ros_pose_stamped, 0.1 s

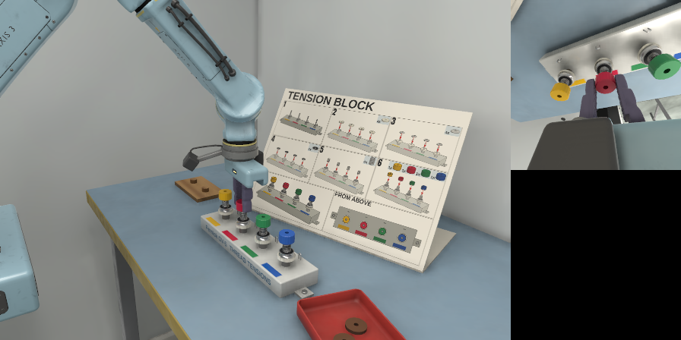R 548 -153 94, 0 0 -100, -11 -99 0, 25. Camera 161 -805 427, 51 79 -34, 84 -54 0
pose: {position: {x: 0.5482, y: -0.1535, z: 0.0936}, orientation: {x: -0.999, y: 0.054, z: 0.001, w: 0.002}}
gripper: {position: 0.0255}

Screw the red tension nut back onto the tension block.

pose: {position: {x: 0.5547, y: -0.1566, z: 0.0926}, orientation: {x: -0.954, y: 0.300, z: 0.006, w: 0.000}}
gripper: {position: 0.0004}
